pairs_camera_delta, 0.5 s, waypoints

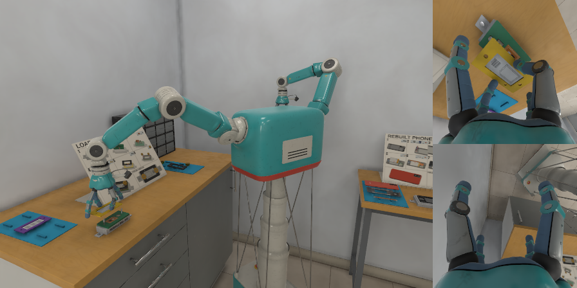R 422 -185 1717, 2 97 26, -85 15 -51, 126, tips 0 -73 123, 72 0 123, 0 72 123, -72 0 123. L -399 222 956, 2 97 25, 90 10 -42, 41, tips 0 28 123, 75 0 122, 0 -27 123, -75 0 122. Base. Camera 536, -2 -97 -26

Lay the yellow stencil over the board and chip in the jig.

R: position x=+0 y=+0 z=+0 index index_x=+0 index_y=+0 index_z=+0 | L: position x=+20 y=+16 z=+8 rotation rx=+0.0 ry=-0.5 rz=-0.2 grip=-14 thumb thumb_x=+0 thumb_y=-16 thumb_z=-7 index index_x=+0 index_y=+0 index_z=+0 middle middle_x=+0 middle_y=+23 middle_z=-11 ring ring_x=+0 ring_y=+0 ring_z=+0 | base forward=+0 left=+0 turn_left=+0.0
